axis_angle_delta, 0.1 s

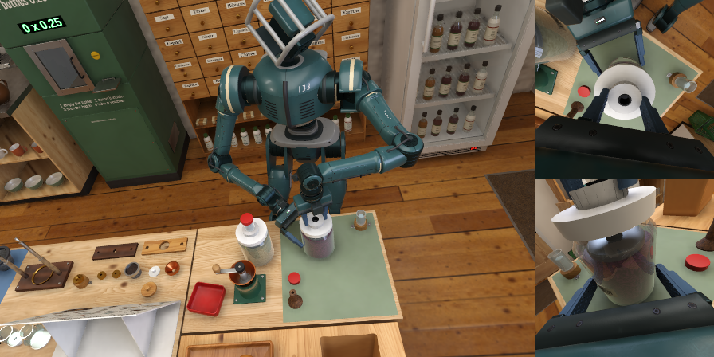R 441 89 54, 47 80 -37, 87 -50 0, 103. L 458 118 171, -1 0 -100, -47 88 1, 55. Base. Camera 1124 272 1116, -64 -27 -72, -21 96 -17

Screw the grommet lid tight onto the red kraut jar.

right position: 0.0 0.1 0.0; rotation: -0.73 -0.37 0.58 0.1; gripper: 9.0
left position: 0.1 -0.1 -0.2; rotation: 0.00 0.00 -1.00 28.0; gripper: 4.5
base: 0.0 0.0 0.0
